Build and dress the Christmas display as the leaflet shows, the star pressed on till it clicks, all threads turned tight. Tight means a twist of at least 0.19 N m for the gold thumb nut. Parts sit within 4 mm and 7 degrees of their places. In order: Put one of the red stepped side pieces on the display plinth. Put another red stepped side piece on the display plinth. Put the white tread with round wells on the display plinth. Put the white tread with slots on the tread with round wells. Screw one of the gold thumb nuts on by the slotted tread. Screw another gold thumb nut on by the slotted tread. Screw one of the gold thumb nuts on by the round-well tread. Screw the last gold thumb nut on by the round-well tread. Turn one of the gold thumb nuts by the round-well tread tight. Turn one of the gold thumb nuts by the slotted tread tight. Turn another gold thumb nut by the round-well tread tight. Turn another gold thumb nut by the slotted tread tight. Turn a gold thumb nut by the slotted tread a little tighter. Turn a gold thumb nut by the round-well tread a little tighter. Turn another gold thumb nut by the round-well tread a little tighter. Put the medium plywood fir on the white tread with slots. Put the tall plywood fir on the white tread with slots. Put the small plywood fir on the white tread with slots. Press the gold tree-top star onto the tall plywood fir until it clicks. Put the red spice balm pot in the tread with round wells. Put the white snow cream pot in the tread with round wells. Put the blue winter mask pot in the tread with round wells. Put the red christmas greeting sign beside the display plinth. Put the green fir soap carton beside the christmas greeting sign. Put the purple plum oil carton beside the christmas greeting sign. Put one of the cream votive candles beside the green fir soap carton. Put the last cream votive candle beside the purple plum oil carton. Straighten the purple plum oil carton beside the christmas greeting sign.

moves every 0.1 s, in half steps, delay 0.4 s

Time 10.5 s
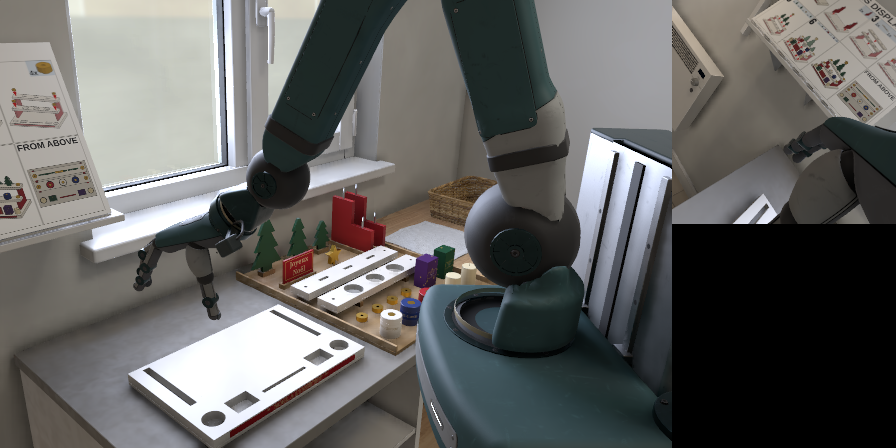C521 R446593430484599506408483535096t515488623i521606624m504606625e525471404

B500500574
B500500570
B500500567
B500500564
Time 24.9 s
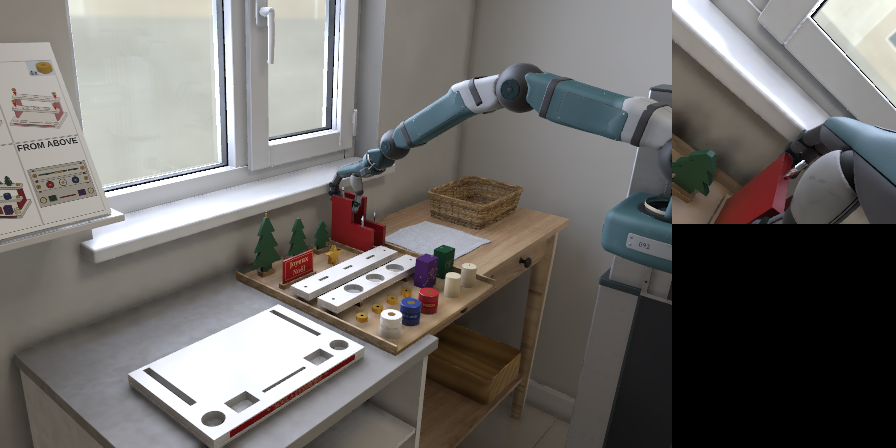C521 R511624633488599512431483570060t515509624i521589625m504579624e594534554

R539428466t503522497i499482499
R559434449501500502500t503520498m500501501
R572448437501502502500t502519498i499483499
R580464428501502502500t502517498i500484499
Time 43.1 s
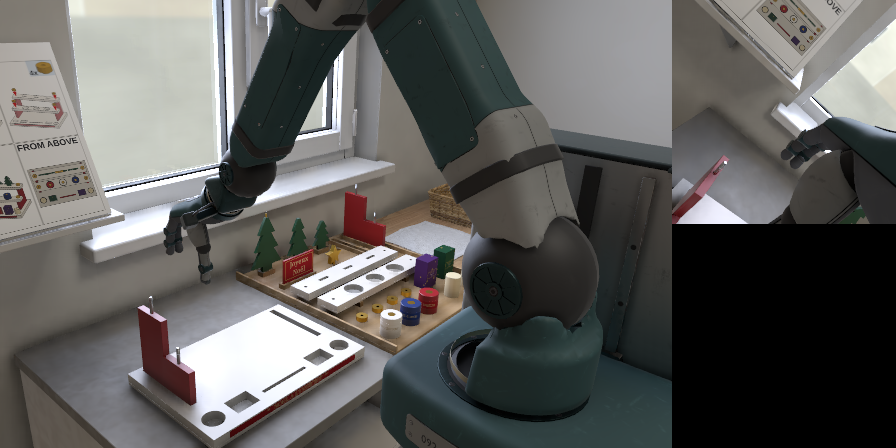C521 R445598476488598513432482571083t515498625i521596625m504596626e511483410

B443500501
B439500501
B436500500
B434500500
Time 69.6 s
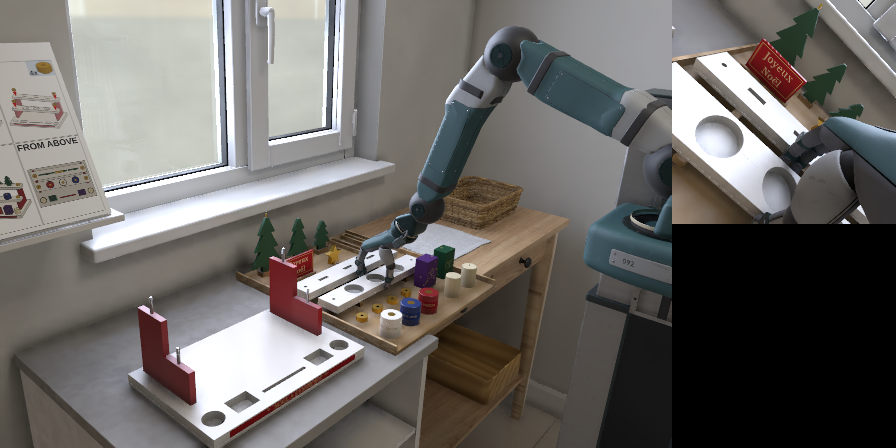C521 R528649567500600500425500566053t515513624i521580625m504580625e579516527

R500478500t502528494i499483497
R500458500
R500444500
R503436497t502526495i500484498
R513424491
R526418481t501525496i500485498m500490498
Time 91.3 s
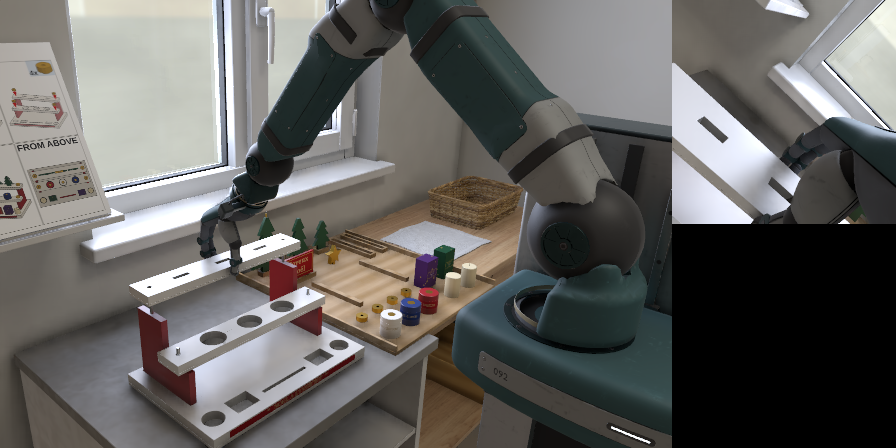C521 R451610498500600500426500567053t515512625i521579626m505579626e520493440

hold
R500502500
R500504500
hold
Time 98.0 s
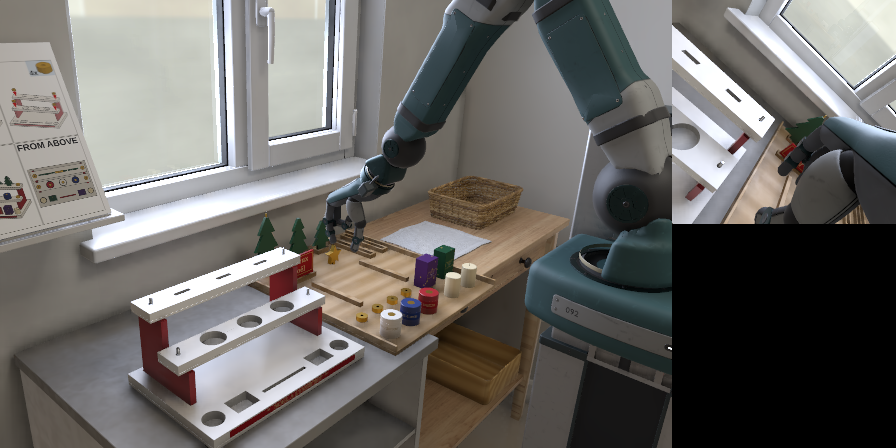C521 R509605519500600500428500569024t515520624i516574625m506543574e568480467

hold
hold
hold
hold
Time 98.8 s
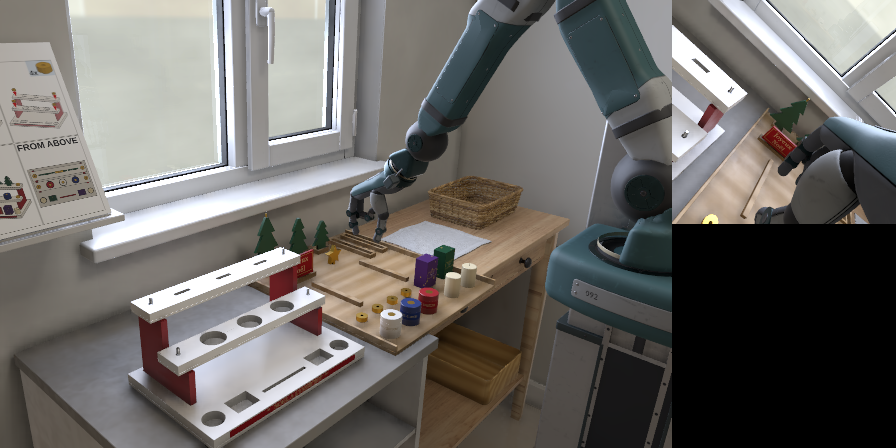C521 R519605530500600500428500569024t515520624i516574625m506543574e578480478

R500548500
R499596499
R496616501
R499616501
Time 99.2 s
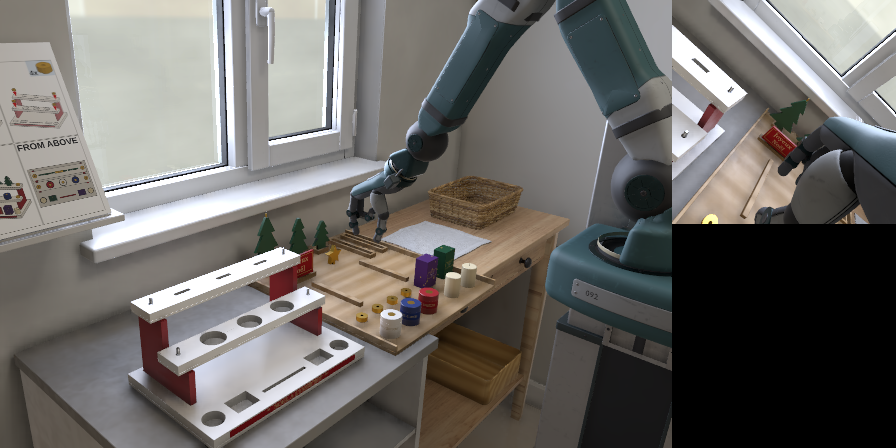C521 R519605530500600500428500569024t515520624i516574625m506543574e578480478

R501614499
R500606497
R499566499
hold
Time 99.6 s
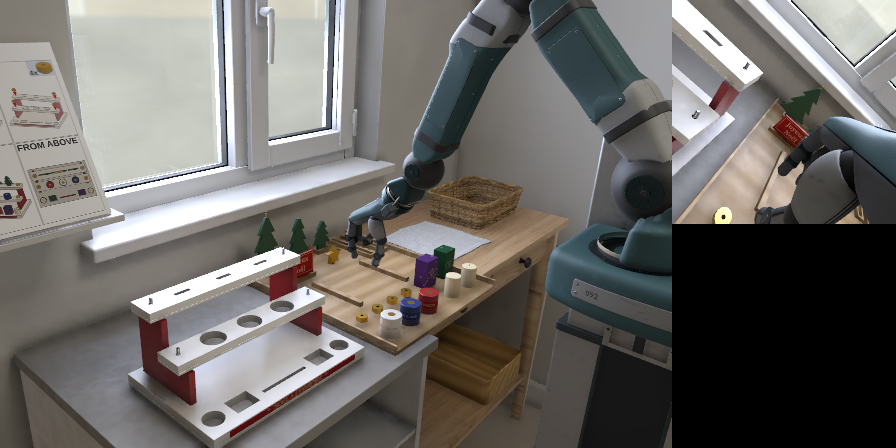C521 R518622530500600500428500569024t515520624i516574625m506543574e569490486

R501500499
hold
R500504500
R501520499
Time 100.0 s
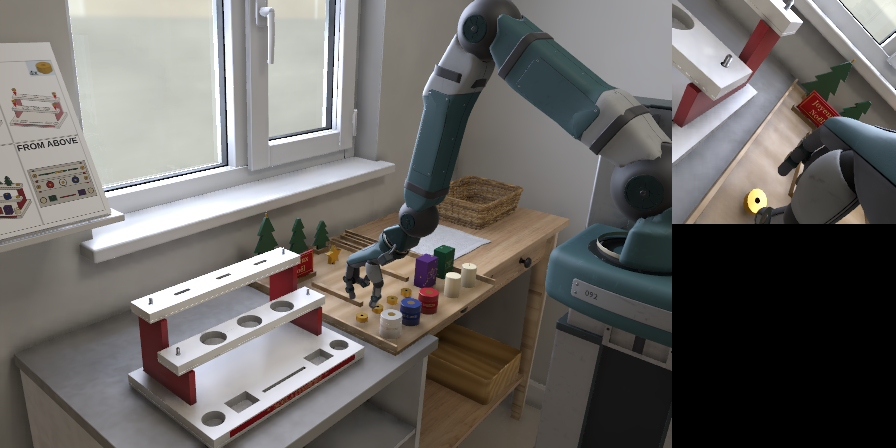C521 R518643530500600500428500569024t515520624i516574625m506543574e559505496

R503536500
R503542500
R500538500
R500522500
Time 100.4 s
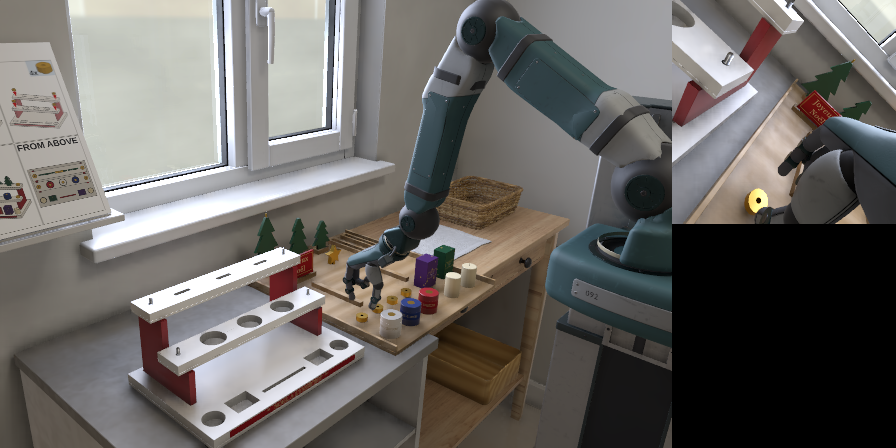C521 R518643530500600500428500569024t515520624i516574625m506543574e559506496

hold
hold
Rt500505500i499495500
hold
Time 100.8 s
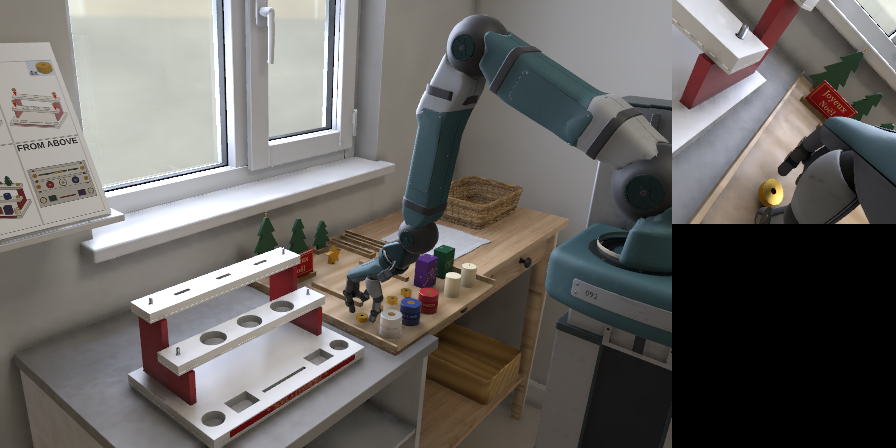C521 R518651530500600500428500569024t515520624i516574625m506543574e556513499

Ri500495500
Rt500503500i500495500
Rt500503500i500495500
Rt500503500i500495500
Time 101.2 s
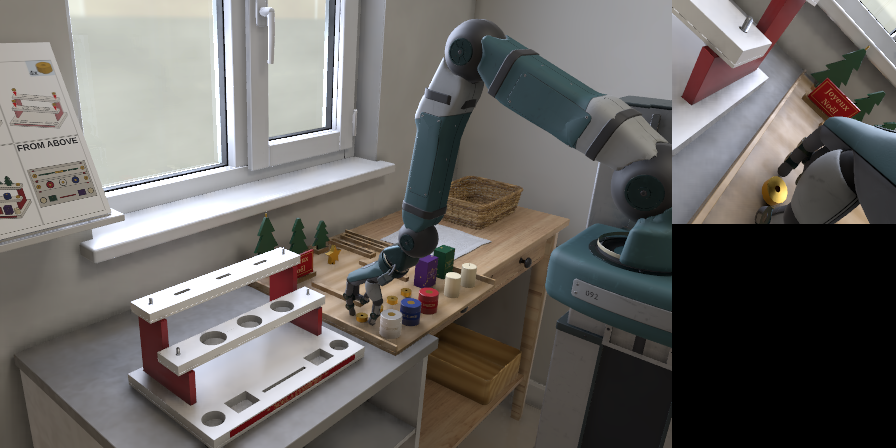C521 R519652530500600500428500569020t515523624i515571625m506543574e556514499

Rt500504500i500494500
Rt500504500i500494500
Rt500501500i500498499
Rt500504499i501494498m500500499
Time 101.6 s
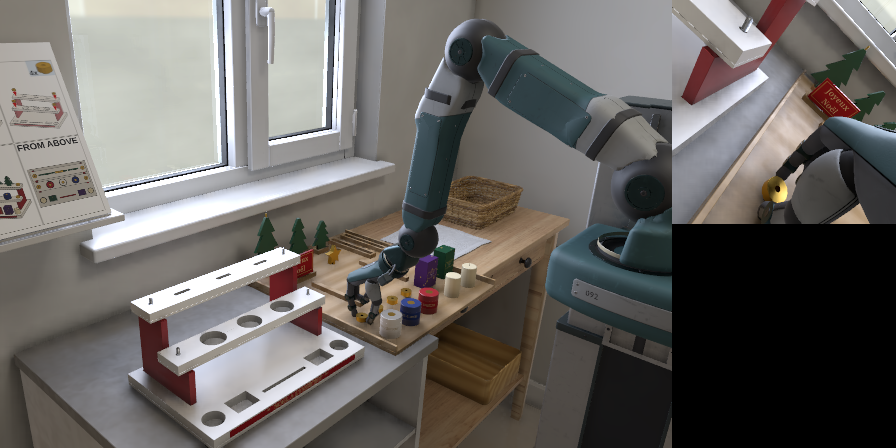C521 R519652530500600500428500569014t515526624i515567626m506543574e556514499

Rt501508498i502491497m500500497
Rt501509498
Rt501510498i501491498m500500497
Rm500500497
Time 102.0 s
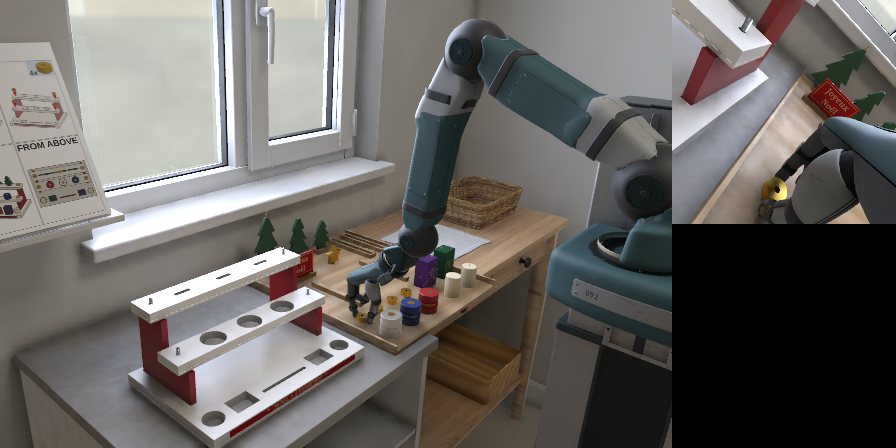C521 R518652530500600500428500569012t515527625i515564626m506543574e556514499

Rm500500497
Rm500500497
hold
R500494500m500500497
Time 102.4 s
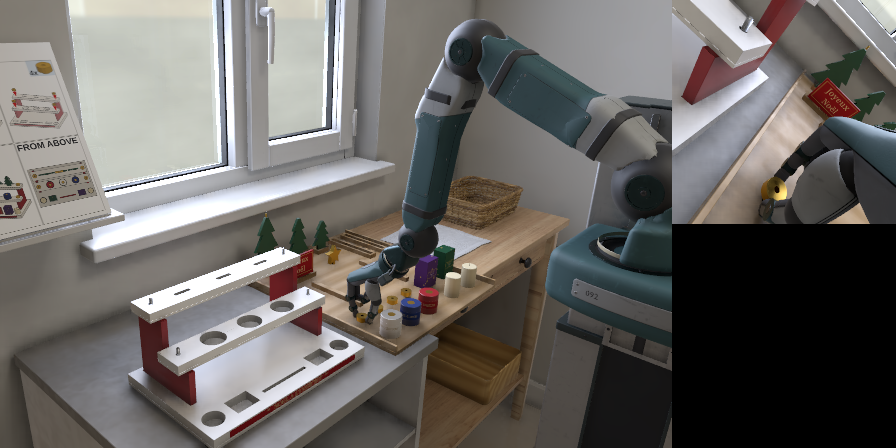C521 R519652530500600500428500569011t515528624i516563625m506544571e556514499

R500470500
R499442499m500500497
R496408498500498500500
R486388497
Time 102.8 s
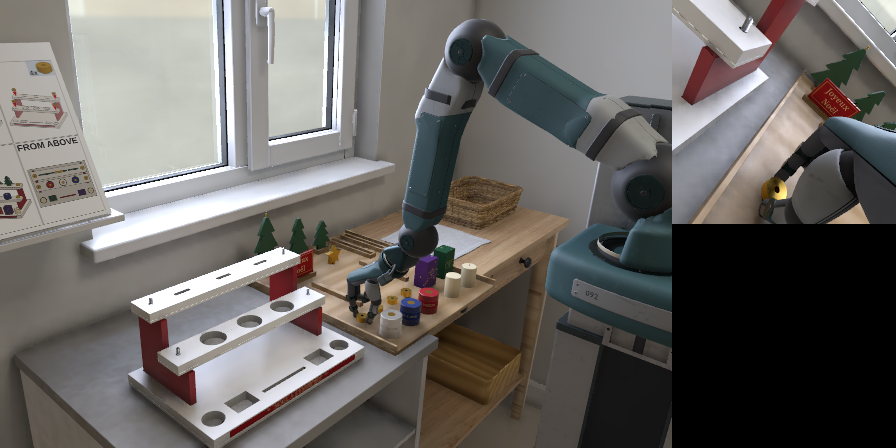C521 R519652530500600500428500569011t515528624i516563626m506544567e556514499

R458390493500492500500m500501498
R430402489499488499500
R408414487499486499500
R400422484499484499500
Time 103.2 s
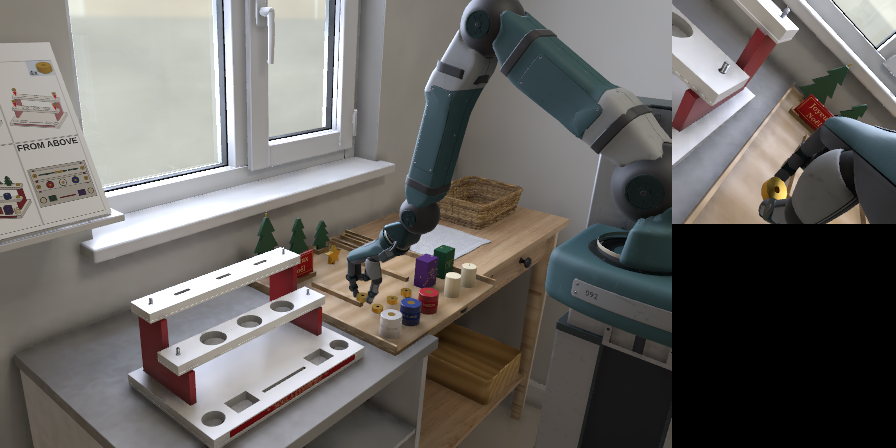C521 R518637530500600501427499569011t515528624i515563626m506544564e560503495

R397426481500484500500
R399430482499486501500
R406450490499490501500
R421478497500492500500
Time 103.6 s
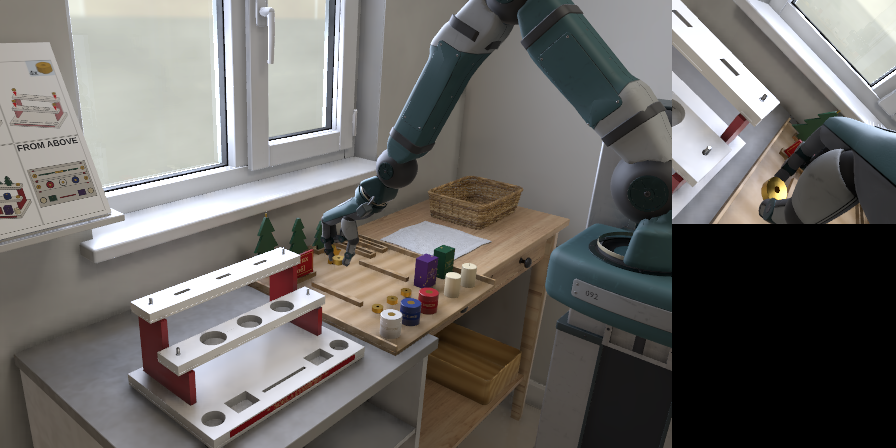C521 R502616527500600500421500562011t515528624i515563626m506545563e565491483

R452502501
R479516501
R494514500
hold
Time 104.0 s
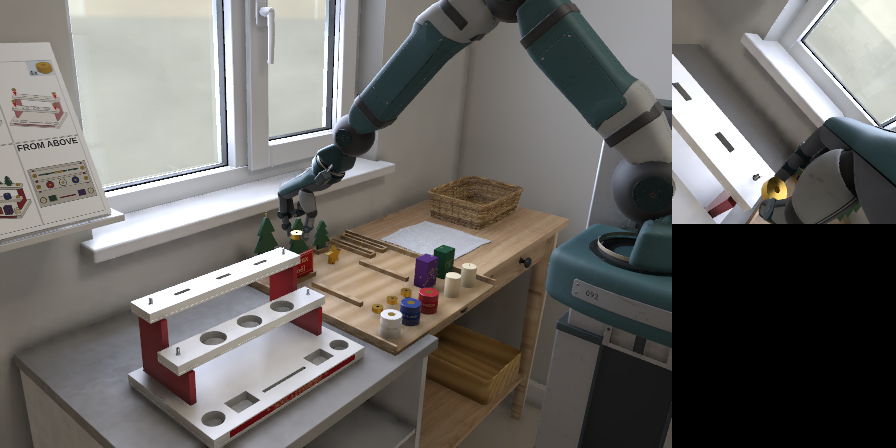C521 R479604525501600500415501553011t515528624i515563626m506545563e561491478

R500500500
hold
hold
R500506500
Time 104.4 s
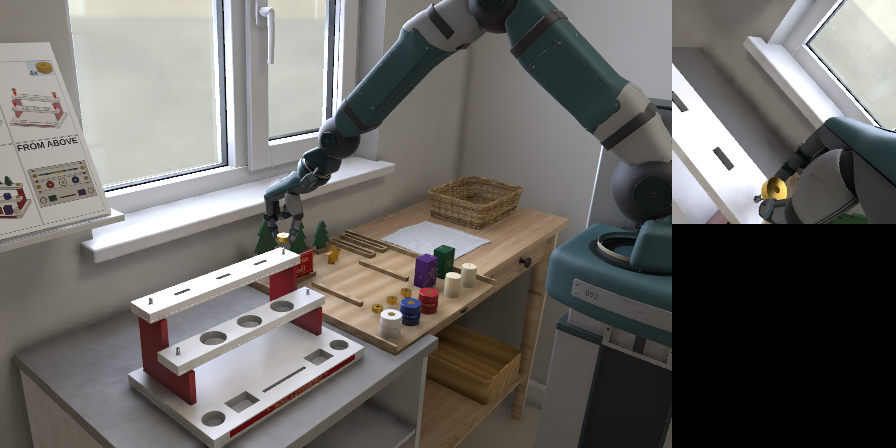C521 R477606525501600500415501553011t515528624i515563626m506545563e558494479

R500512500500500500500
R499514501
R499514501
R500512500
R501512499
hold
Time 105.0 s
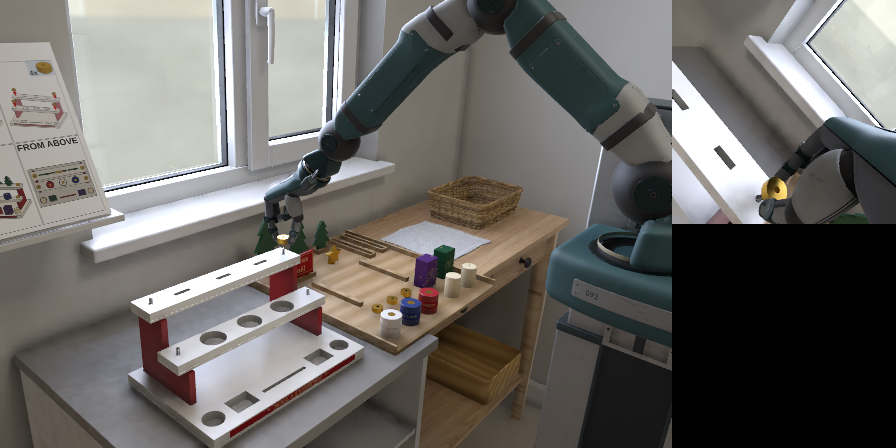C521 R477608526500600500415501553011t515528624i515563626m506545563e557495480

R500502500
hold
hold
R500506500
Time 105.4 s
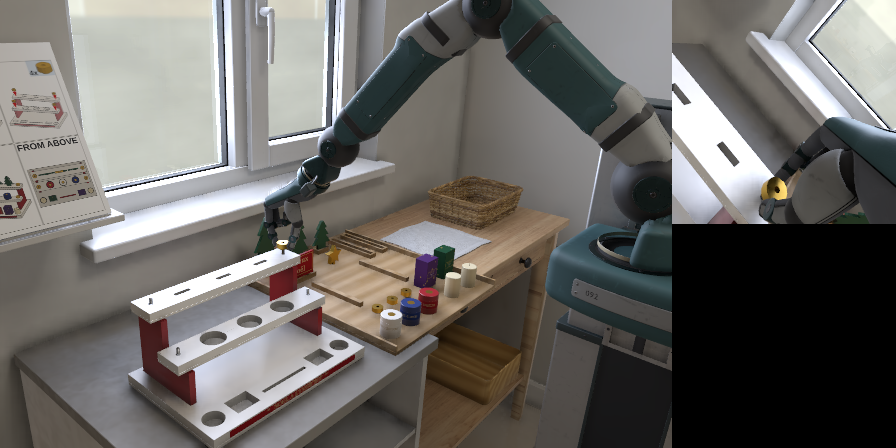C521 R477610526500600500415501553011t515528624i515563626m506545563e557496480

R500510500
hold
hold
R500502500t502507498i501494498
Rt500502499i500498499
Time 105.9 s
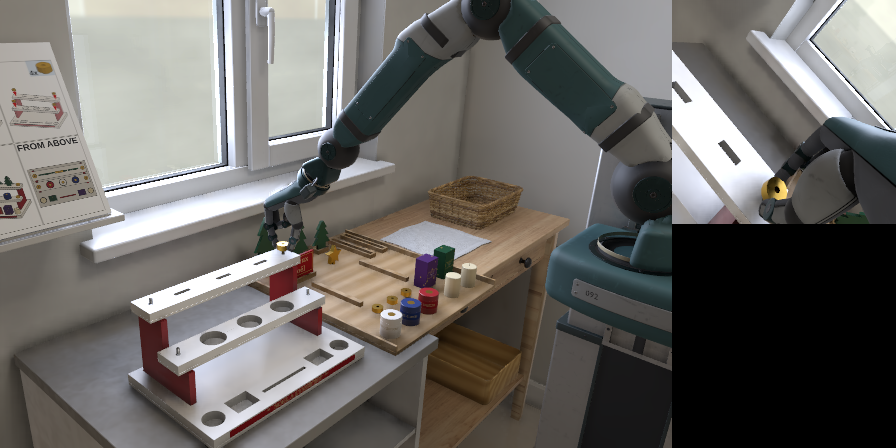C521 R477611526500600500415501553011t515528624i515563626m506545563e556497481

Rt500499500i500501500
Rt500497500i500503500
Rt500495500i500505500
Rt500495500i500506500m500499505
Rt500499500i500504500m500498507
Rm500499509
R500498500m500500506
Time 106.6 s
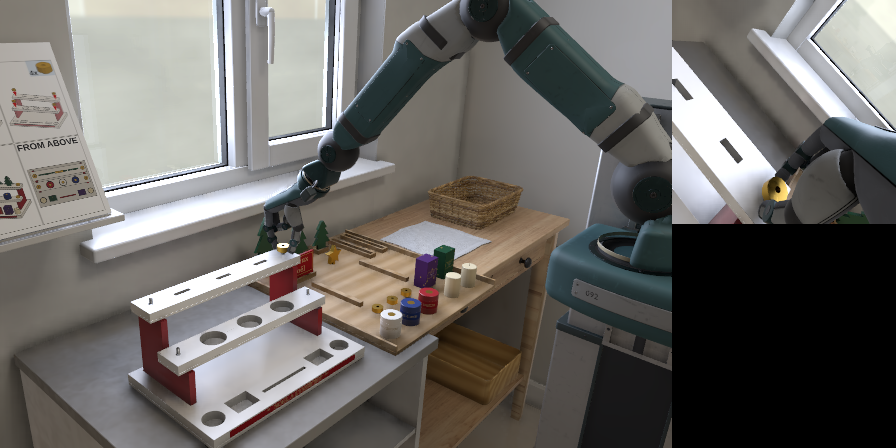C521 R477612526500600500415501553014t515526624i515565625m506545563e556497481

R500486500m500500502
R500476500i500499500m500500502
R501482499
hold
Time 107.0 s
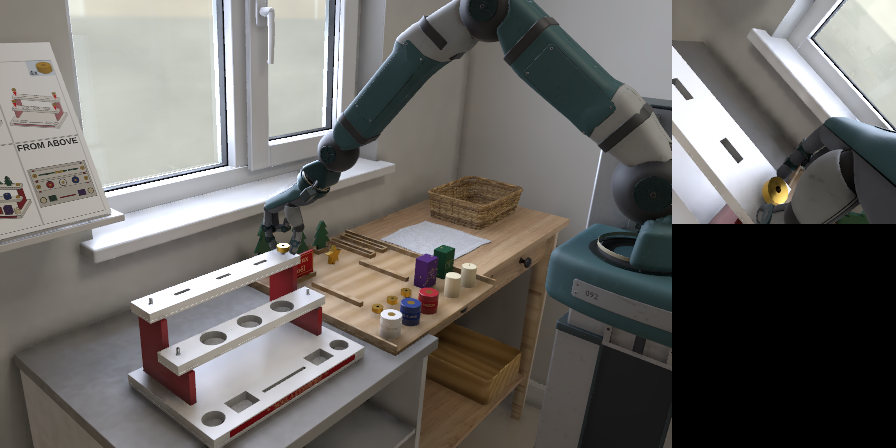C521 R476612526500600500415501553018t515523624i515570625m506543571e556497481

Rm500501501
Rm500501501
R506494495t500496500i500504500
R535476467500498500500
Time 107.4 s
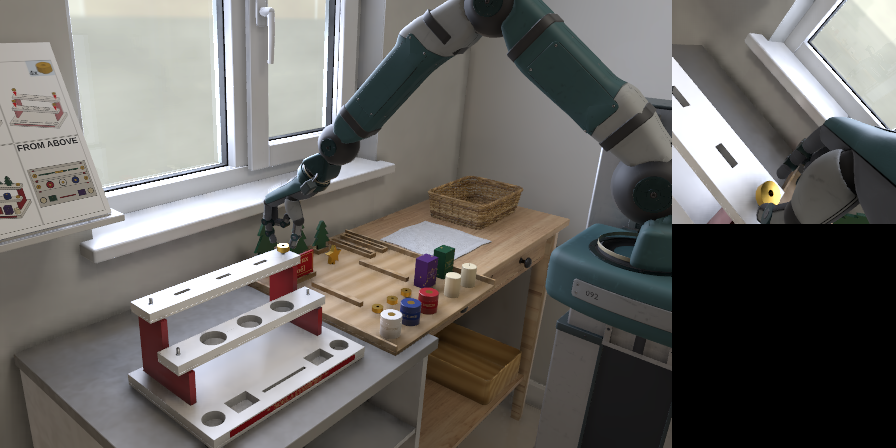C521 R477609526500600500415500553018t515524624i515570625m506543573e557495480

R569460442t500496500
R592474447500500500500
R600504472500506500500
R589546513499512499500
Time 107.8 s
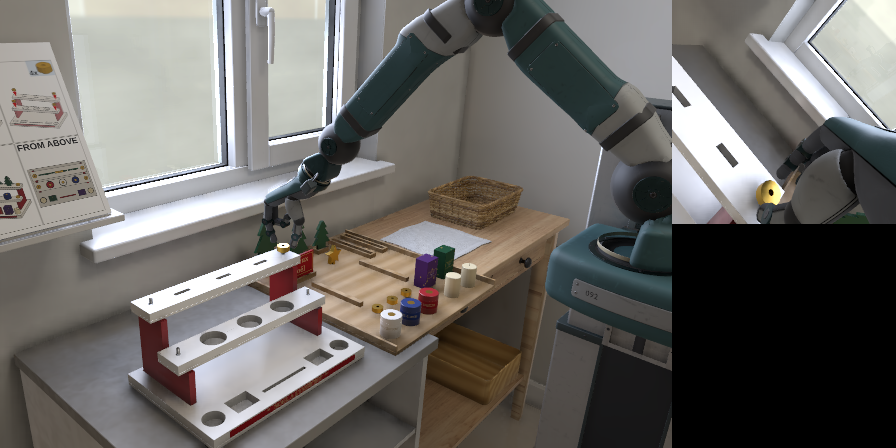C521 R477608525500600500415501553019t515523624i516571625m506544574e558494480

R576576544499516499500
R570588558499518499500
R570590560500520500500
R573588561501520501500
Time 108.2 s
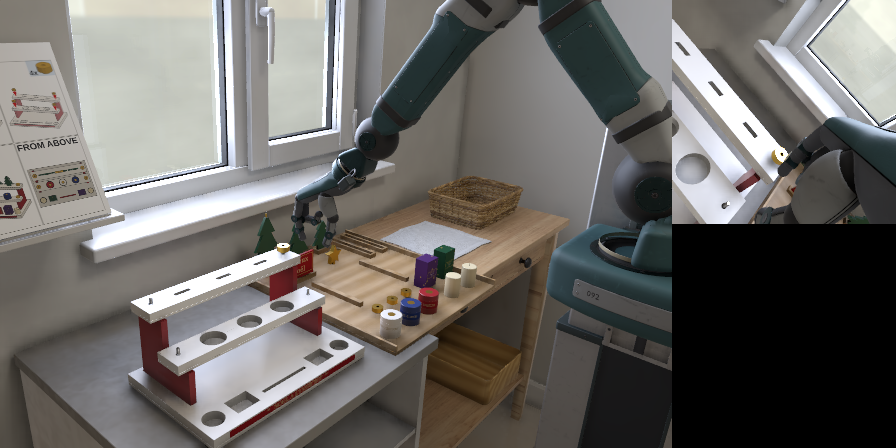C521 R495604515499600500416499554025t515519624i516574625m506544574e569483473

R573588561503520500500
R571588562501520499500
R566582559501518499500
R544550535501512499500
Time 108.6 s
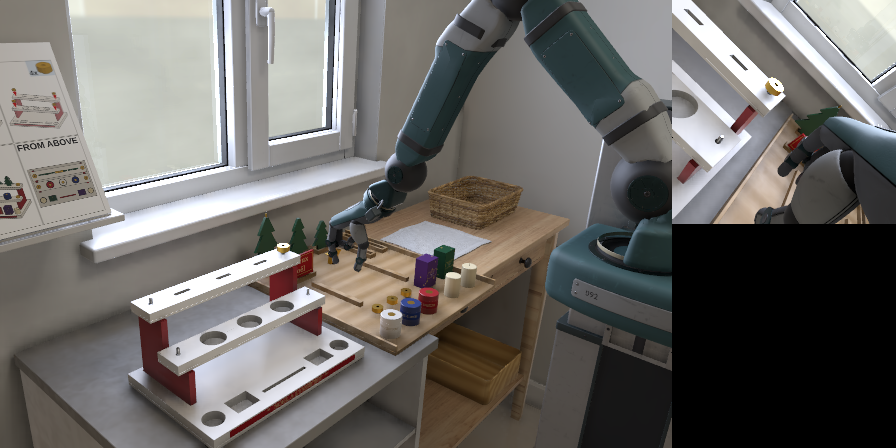C521 R511622526500600499424500565025t515519624i516574625m506544574e566491484

R518516513
hold
hold
hold
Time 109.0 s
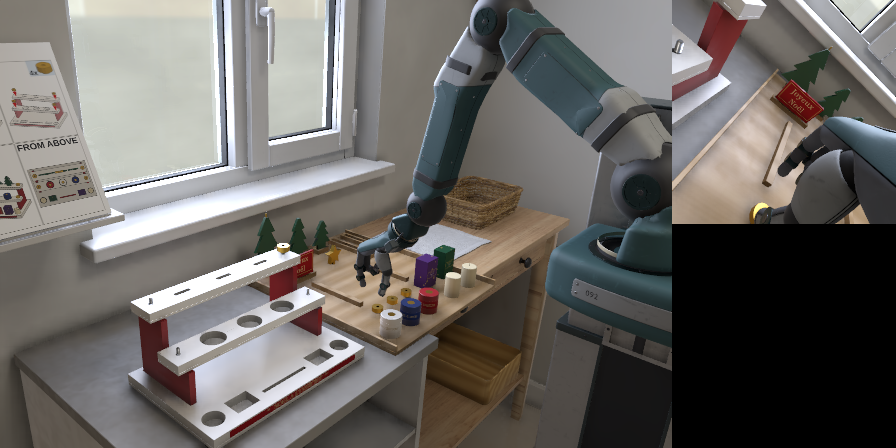C521 R525641538500600500434500575025t515519624i516574625m506544574e565504499

hold
R500520500
R501540501
R501544501
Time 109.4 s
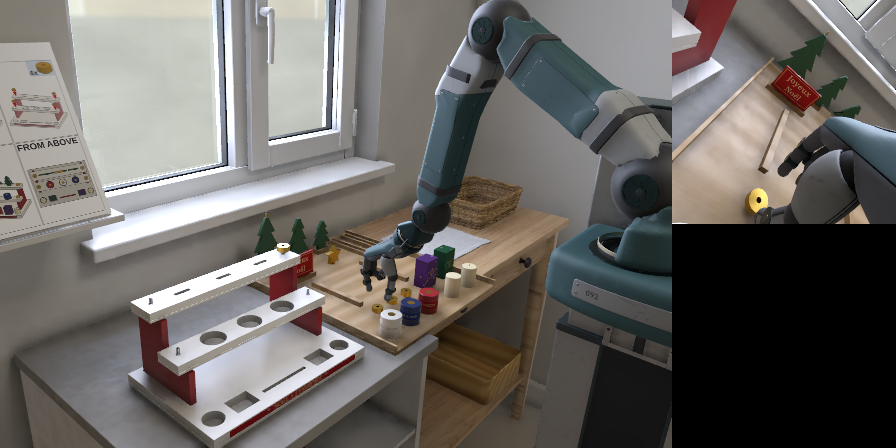C521 R527643540500600500435500576025t515519624i516574625m506544574e565506501

R500536500
R499522499
hold
hold
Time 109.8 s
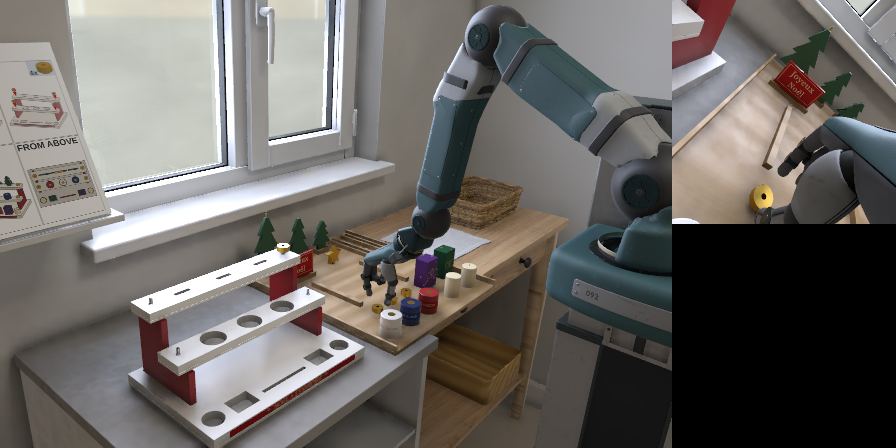C521 R528647540500600500435500576025t515519624i516574625m506544574e564509503

Rt500506500i499495500
hold
Ri500495500
Rt500504500i500494500
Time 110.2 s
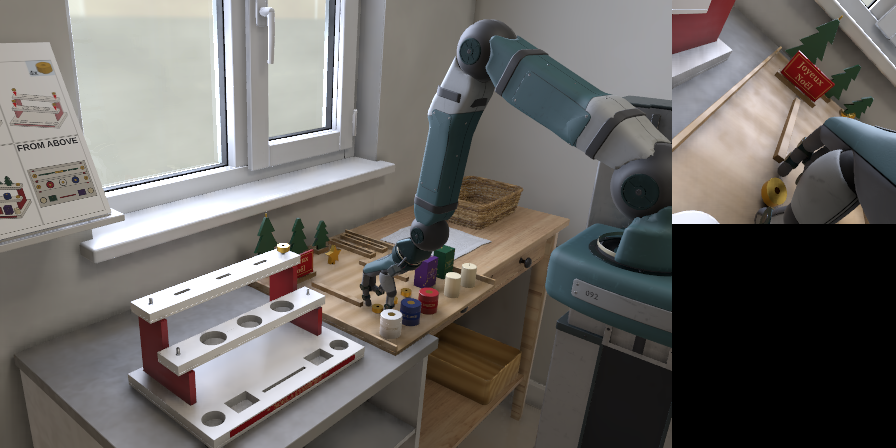C521 R527652540500600500435500576025t515519624i516574625m506544574e562514505

Rt500504500i500494500
Rt500504500i500494500
Rt500504500i500494500
Rt500501499i500497499
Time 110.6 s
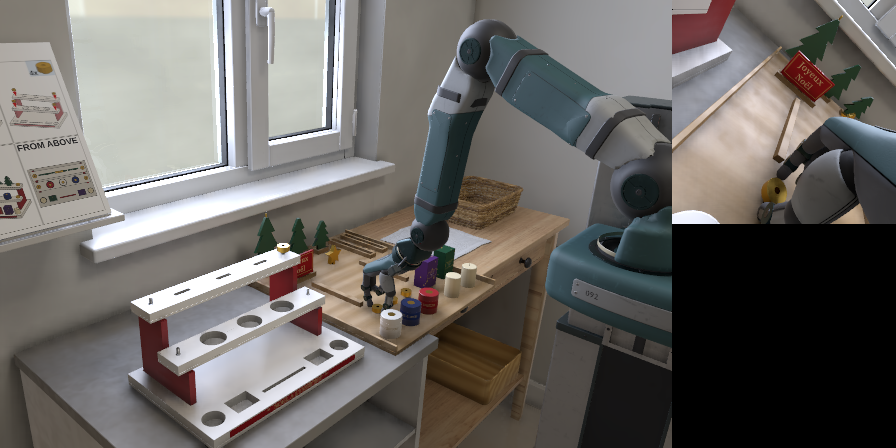C521 R527652540500600500435500576016t515525624i515568626m506544574e562514505

Rt500505499i501493498m500500498
Rt501509498i502491497m500500497
Rt501510498m500500497
Rt501511498i501491498m500500497
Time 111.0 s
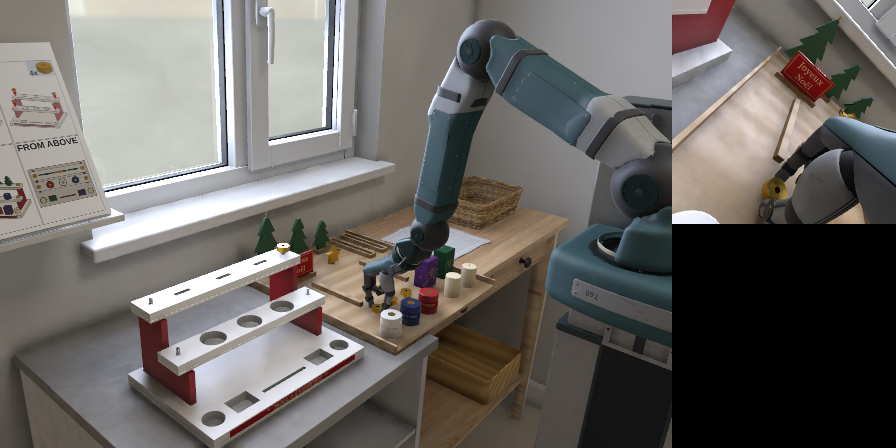C521 R527652540500600500435500576012t515527625i515564626m506544574e562514505

Rm500500497
Rm500500497
Rm500500497
R500496500
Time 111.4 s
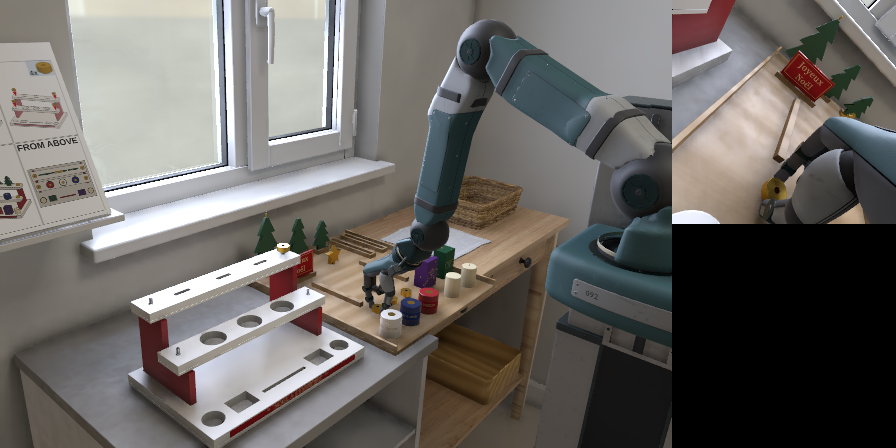C521 R527652540500600500435500576011t515528624i516562625m506544571e562514505

R500474500m500500497
R501446499
R501414499m500500497
R500392500500500500500
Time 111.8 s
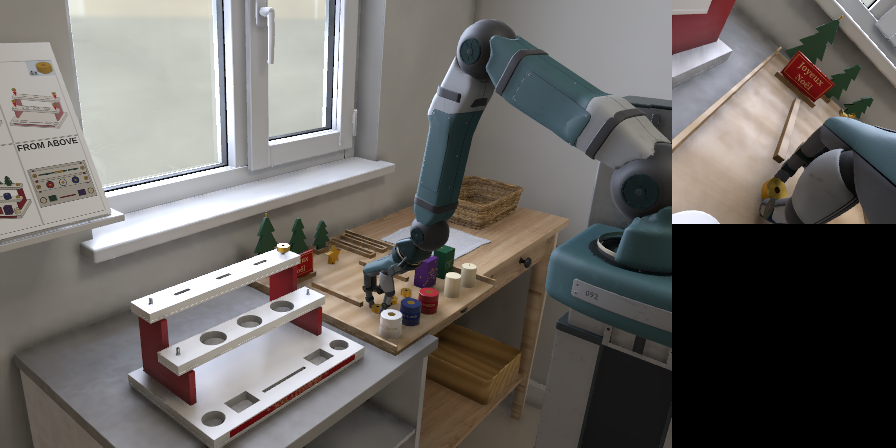C521 R527652540500600500435500576010t515528625i515563626m507544567e562513505

R494384497
R485388487500496500500m500501498
R459412467500488500500
R430440448499480499500
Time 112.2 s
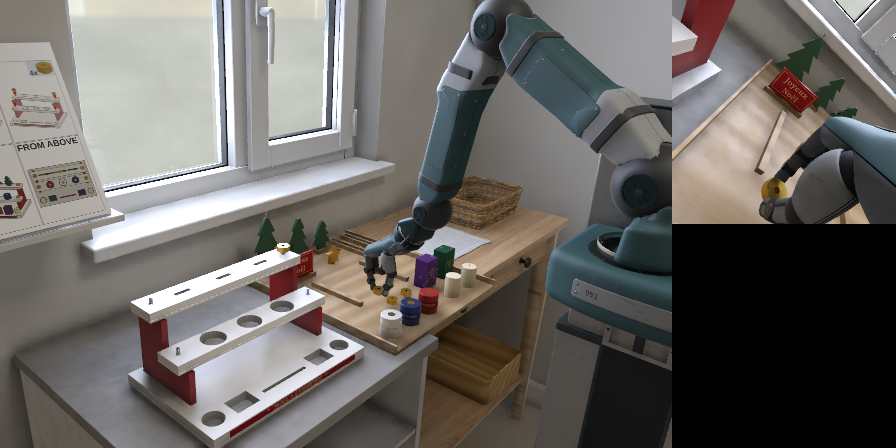C521 R527635540500600501435499576010t515529625i515563626m507544564e568499498

R410464436499476499500
R403478432500474500500
R402482427500474500500
R401484426499476501500
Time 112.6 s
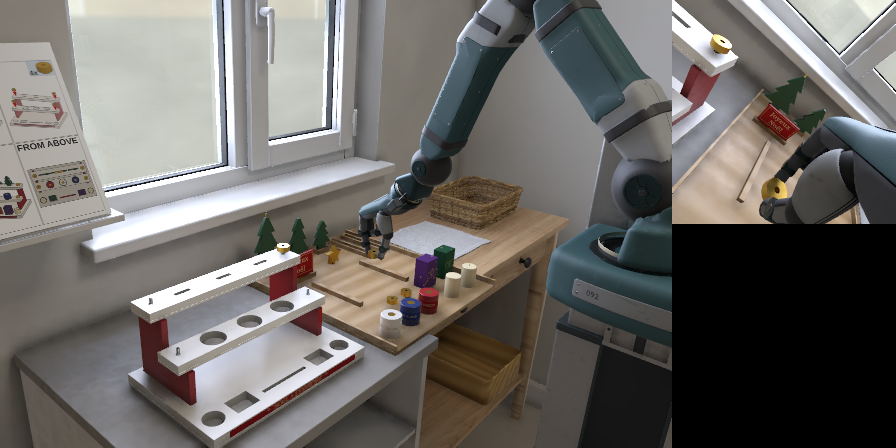C521 R521617535500600501431499572011t515529625i515563626m507545562e573488487

R401484426499476501500
R402486424500476500500
R402486424499478501500
R402484424499480501500
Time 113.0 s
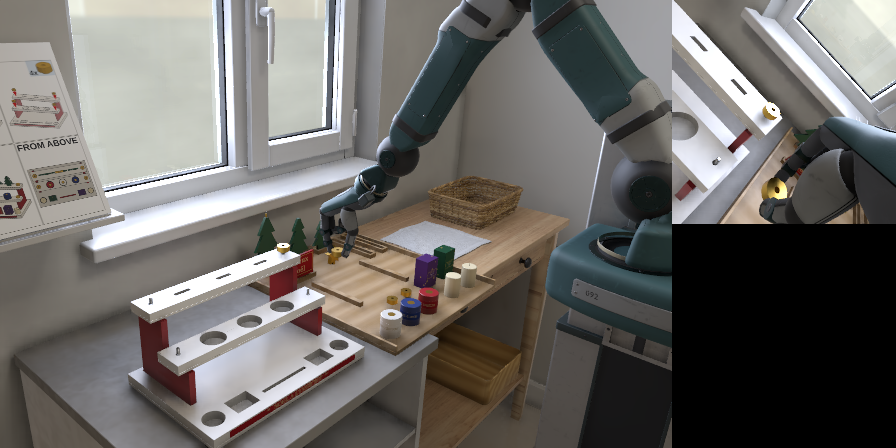C521 R501611521500600501418500558011t515529625i515563626m507545562e568486479

R402484424499480501500
R402484424500480503500
R402484424500482503500
R403484426500482500500t502509498
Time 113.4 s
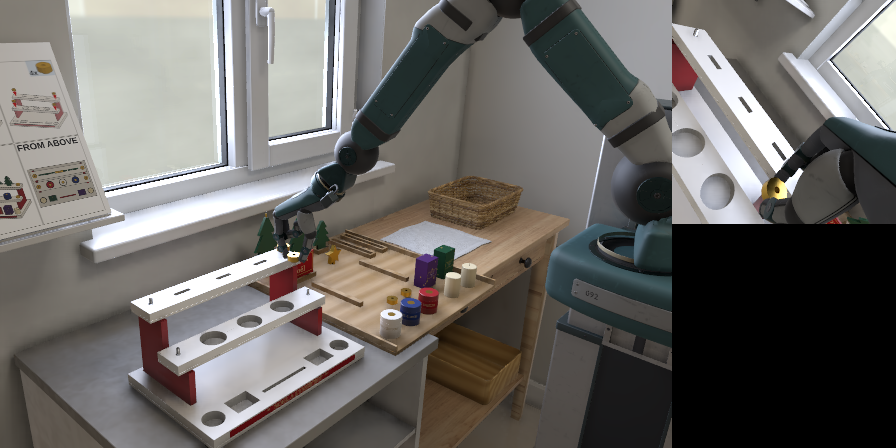C521 R480608506500600500410500543011t515529625i515563626m507545562e561488472

R403484426500482500500
R403484426500484503500
R405484427500486503500
R408488430499486501500
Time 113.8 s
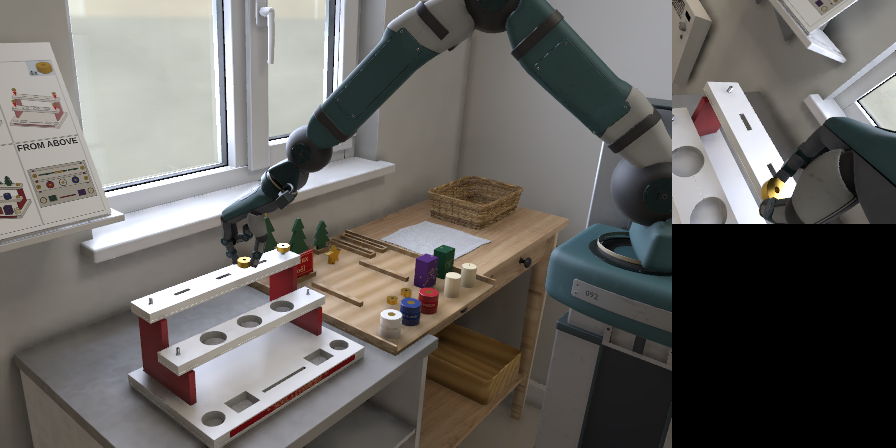C521 R457604489501600501404500528011t515529625i515563626m507545562e550495465

R418504448500490500500
R436520469500494503500
R461524487500498503500
R486520500
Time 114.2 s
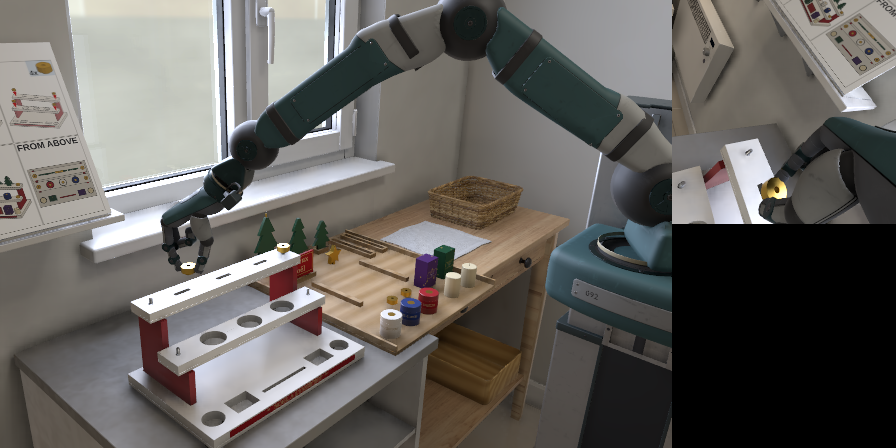C521 R436601473501600501401500516011t515528625i515563626m507545562e541505459

R497512503
hold
hold
hold
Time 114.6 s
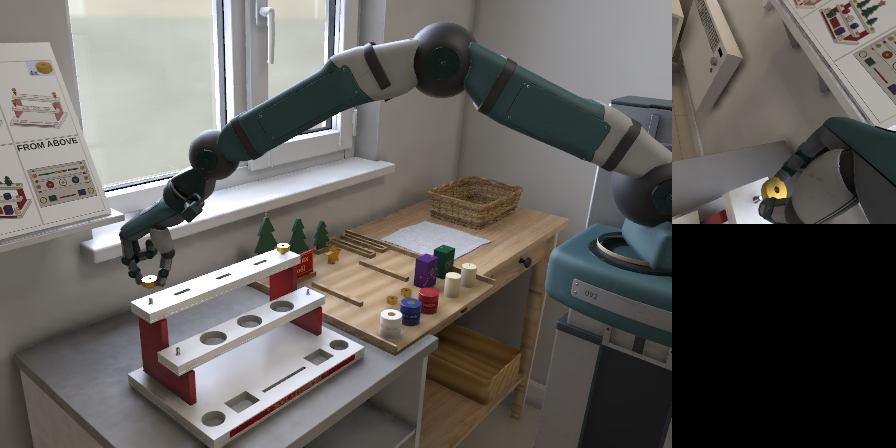C521 R426605469501600501401500514011t515528625i515563626m507545562e535514458

R501506499
R500512500
R500514500499502501500
R501514501
R501512501
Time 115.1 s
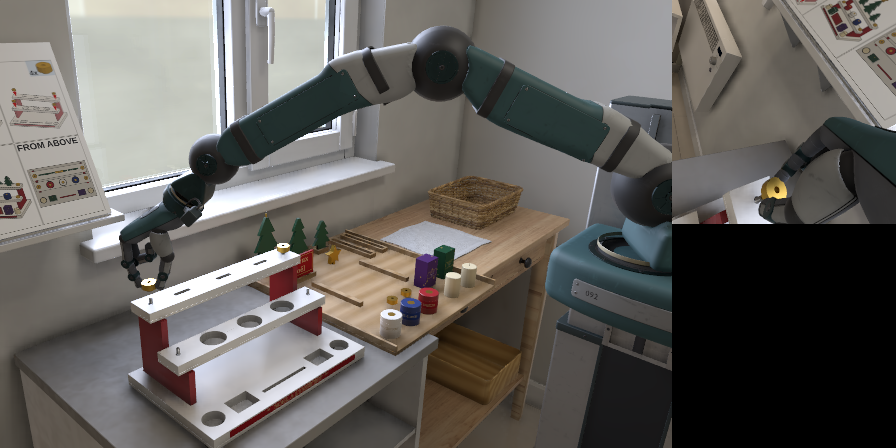C521 R426606470500600501401500514011t515528625i515563626m507545562e535516458

R500510500
R500506500
hold
hold
